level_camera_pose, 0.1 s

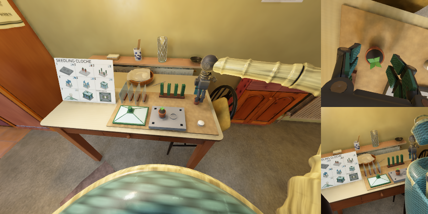R 263 482 570, 0 100 0, -14 0 -99, 70. Camera 1319, 0 72 70, 100 0 0
R566621392500600500486500401070

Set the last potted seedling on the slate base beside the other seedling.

R566626393500600500486500401070
